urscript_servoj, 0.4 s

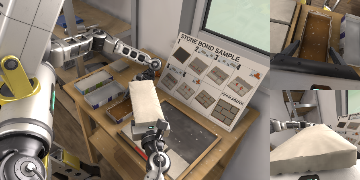R joints 43 48 -59 118 -23 25 -92, 381 9 234, 9 98 16, 100 -9 0, 52. L joints 78 45 -97 75 -61 95 -125, 394 229 22, -57 -29 -77, -45 89 0, 102. Torso joints 387. Base. Camera 234 -462 726, 18 73 -66, 97 -24 0
servoj([0.7530, 0.8418, -1.0259, 2.0589, -0.4006, 0.4432, -1.6101]) # right
rq_move(134) # right
servoj([1.3527, 0.7826, -1.6894, 1.3169, -1.0732, 1.6589, -2.1858]) # left
rq_move(19) # left
set_torso([0.387])
set_base([0.000, 0.000, 0.0000])

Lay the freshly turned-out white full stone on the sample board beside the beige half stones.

servoj([0.7533, 0.8418, -1.0253, 2.0599, -0.4000, 0.4425, -1.6098]) # right
servoj([1.4280, 0.8159, -1.6513, 1.3795, -1.0365, 1.7346, -2.1142]) # left
set_base([0.000, 0.000, 0.0003])
